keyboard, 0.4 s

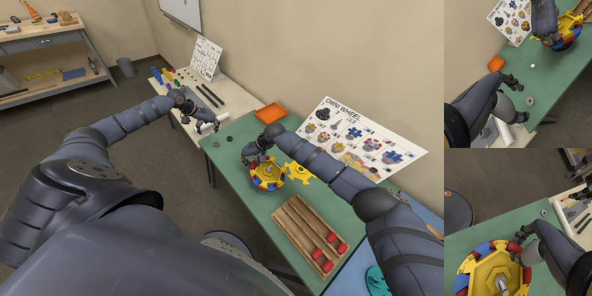R 142 601 341, 29 95 -13, -86 32 40, 22, tips 15 27 124, 24 65 125, 7 65 125, -10 42 57, -22 41 52. L -69 544 495, 1 100 0, -97 1 -25, 61, tips 15 -9 125, 24 -85 126, 6 -85 126, -10 -40 66, -21 -39 59. Base. Camera 1522, 0 81 58, 100 0 0

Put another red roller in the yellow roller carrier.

R> d17 r46 s26 i1 e3 j1 z8 thumb 0 -2 0 index 0 3 0 middle 0 3 0 ring 0 -1 5 little 1 -3 4
